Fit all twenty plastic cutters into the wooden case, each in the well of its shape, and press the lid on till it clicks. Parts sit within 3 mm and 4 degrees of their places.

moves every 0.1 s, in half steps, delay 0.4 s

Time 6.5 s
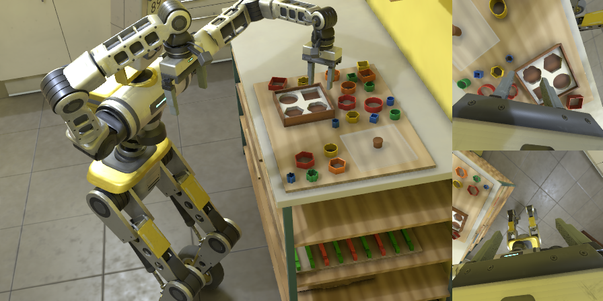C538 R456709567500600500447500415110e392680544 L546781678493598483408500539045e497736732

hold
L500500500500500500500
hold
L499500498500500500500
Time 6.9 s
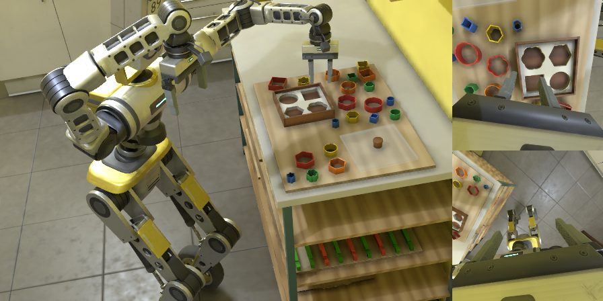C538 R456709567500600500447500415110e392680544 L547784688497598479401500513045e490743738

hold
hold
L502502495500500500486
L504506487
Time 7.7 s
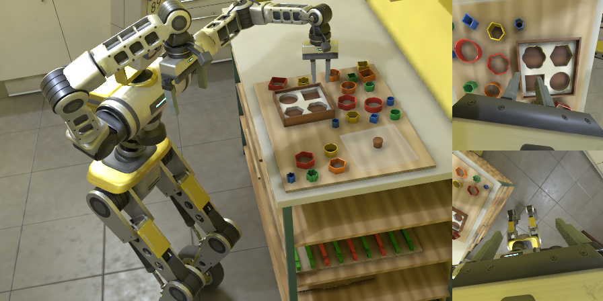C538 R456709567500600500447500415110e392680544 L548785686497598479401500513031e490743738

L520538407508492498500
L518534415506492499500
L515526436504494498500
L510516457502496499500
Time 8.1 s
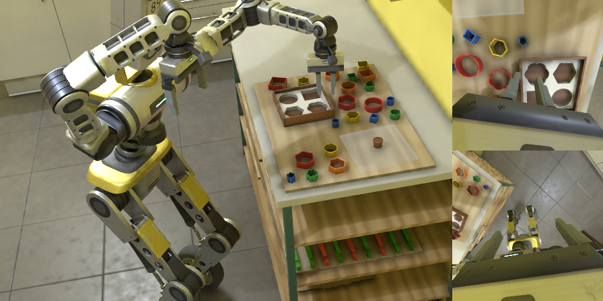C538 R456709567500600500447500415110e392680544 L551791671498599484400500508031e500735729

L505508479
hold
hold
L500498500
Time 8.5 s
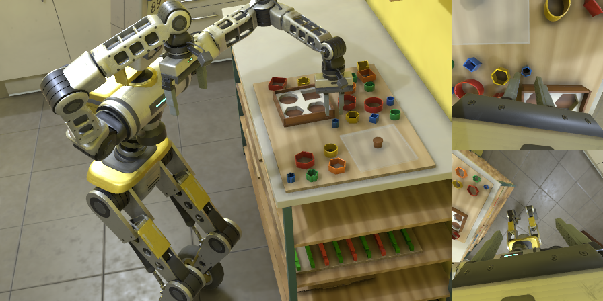C538 R456709567500600500447500415110e392680544 L555797656499599488400500504031e508731718

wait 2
L501510502
L501522502
L499528503
L501524502
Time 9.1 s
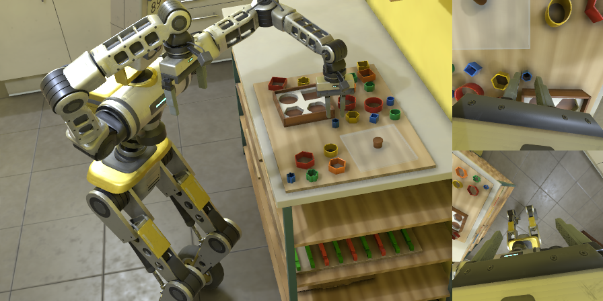C538 R456709567500600500447500415110e392680544 L555797656499599488400500504031e509731717

L501518502
L500512500e501514502
L500506500
hold
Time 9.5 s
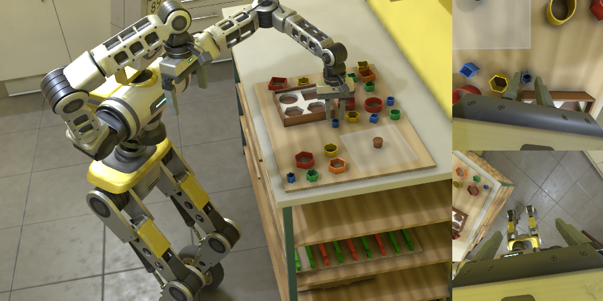C538 R456709567500600500447500415110e392680544 L555801656499599488400500504031e509733717

L500500500
L500500500500500500488
hold
hold
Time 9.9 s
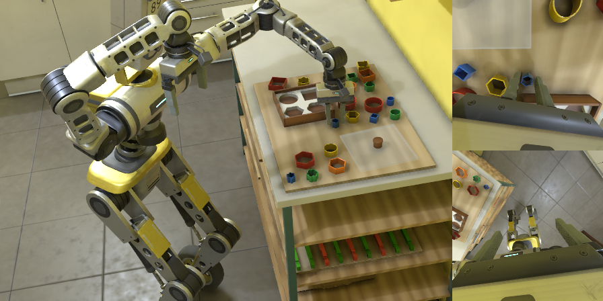C538 R456709567500600500447500415110e392680544 L555804657499599488400500504031e509734717

hold
L500486500
L500462500
L496446502
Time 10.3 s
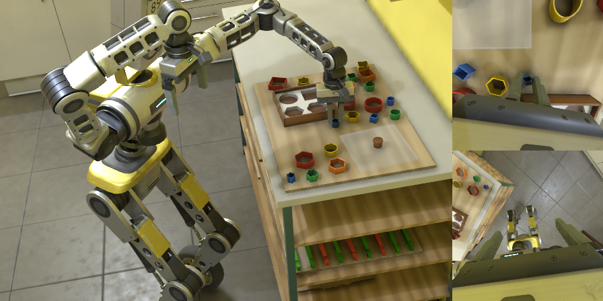C538 R456709567500600500447500415110e392680544 L555804657499599488400500504022e509734717

L493444504500502500500
L477460512500508500500
L456482524500514500500
L434496538500520500500
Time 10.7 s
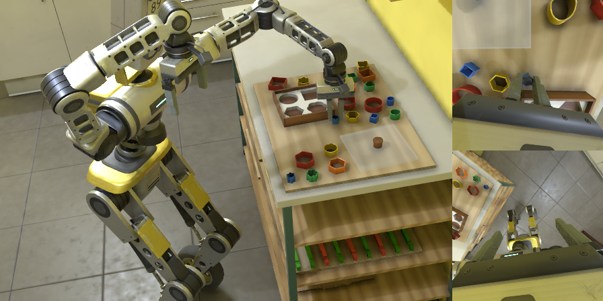C538 R456709567500600500447500415110e392680544 L555797657500599488400500504022e508733718

L416500547500526500500
L409500550500528500500
L411500550501528502500
L426504540501524502500
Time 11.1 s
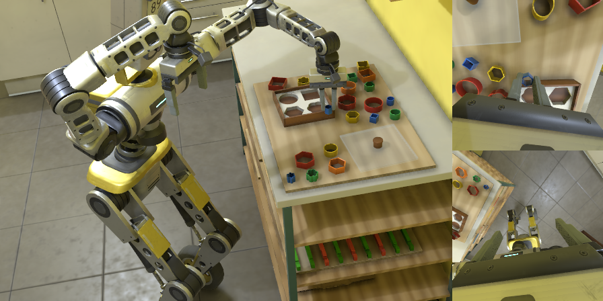C538 R456709567500600500447500415110e392680544 L546792662499599488401500513022e503735726

L446514530501516502500
L469514518501510502500
L486508507
hold
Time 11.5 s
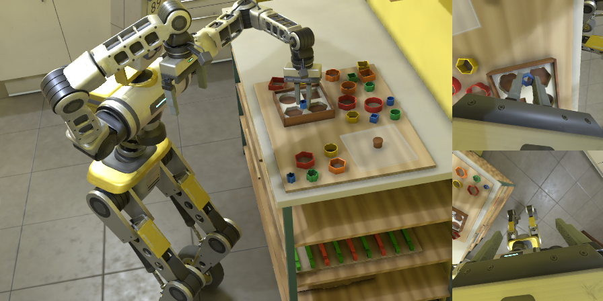C538 R456709567500600500447500415110e392680544 L528792671497599488405501532022e490743738

hold
hold
L503508501498500501500
L503518501496498502500
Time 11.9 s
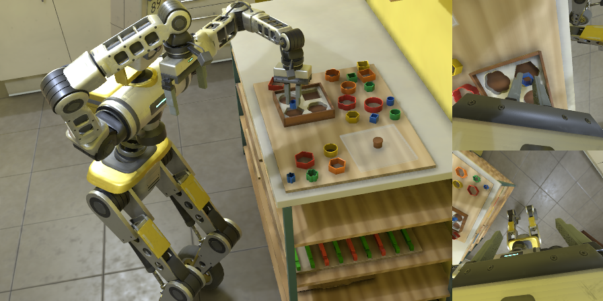C538 R456709567500600500447500415110e392680544 L523794674495599489407500536022e487746740

L501526502496498502500
L500530500
L500526500
L500520500
L500510500
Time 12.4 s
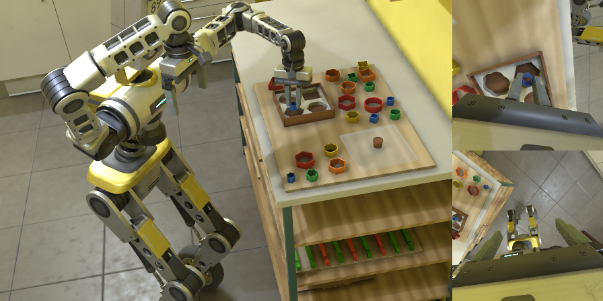C538 R456709567500600500447500415110e392680544 L524797674495599487407500536022e486746740

hold
hold
L500502500500500500505
hold
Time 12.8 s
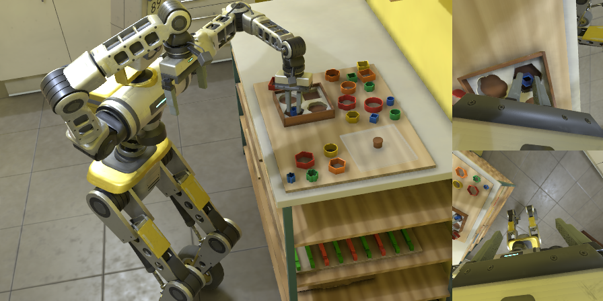C538 R456709567500600500447500415110e392680544 L524801674495599487407500536022e486746740

L500500500
hold
L500488500
L500470500
L500464496
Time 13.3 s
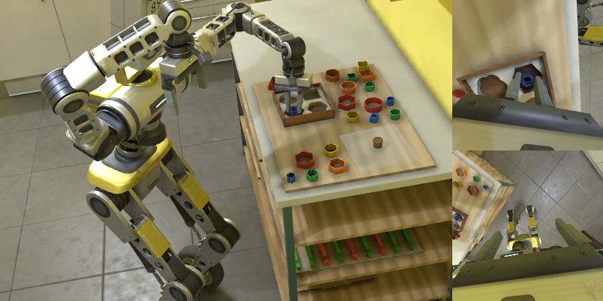C538 R456709567500600500447500415110e392680544 L524801674495599487407500536027e486746741

L498476492
L495490473500496500500
L493496445500490500500
L489500416500486500506
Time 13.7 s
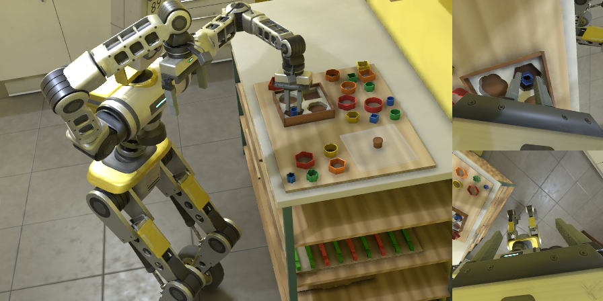C538 R456709567500600500447500415110e392680544 L524796673495599487407500536027e486746740

L487500395502482499500e572448434
L486500384502480499500e578438416
L486498379500478500500e574440402
L483500378498478501500e565450393
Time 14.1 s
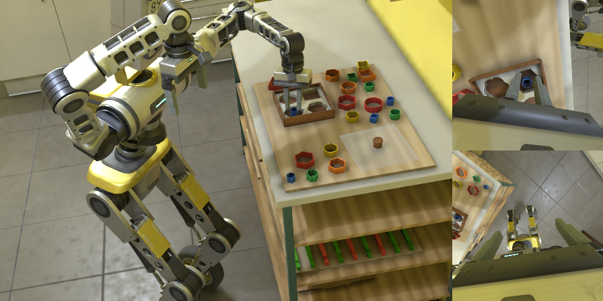C538 R456709567500600500447500415110e392680544 L523795665495599487405500531031e494742735

L485500378500478500500
L486500379500480500500
L485500378499480498500
L485500382499480498500
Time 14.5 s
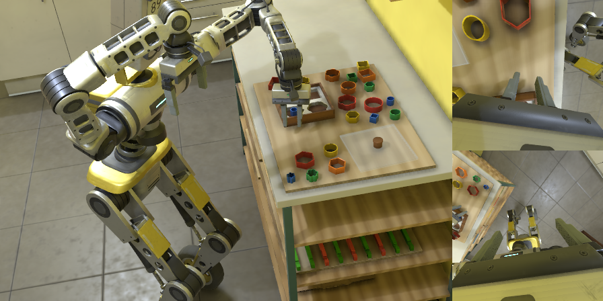C538 R456709567500600500447500415110e392680544 L520795641498599487401500517033e510729715

L484500389498480501500e511482385
L488508410498484501500
L494524436499488498500
L497528463
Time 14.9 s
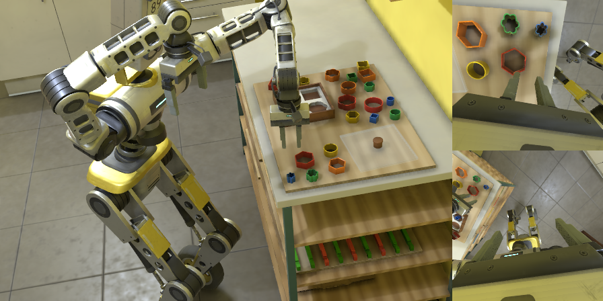C538 R456709567500600500447500415110e392680544 L517795615500599488400500502033e518724688

L499514485500498500500
hold
hold
hold
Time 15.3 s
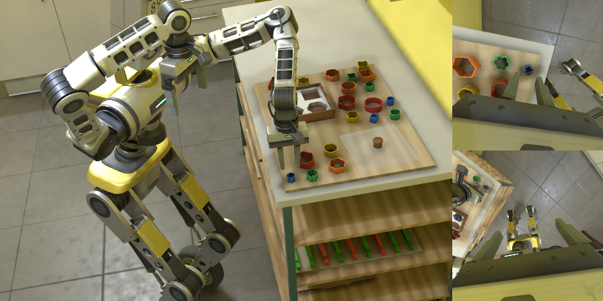C538 R456709567500600500447500415110e392680544 L514798598501599488400500491033e519724672

hold
L502512499
L503524501
L503524501
L500514500
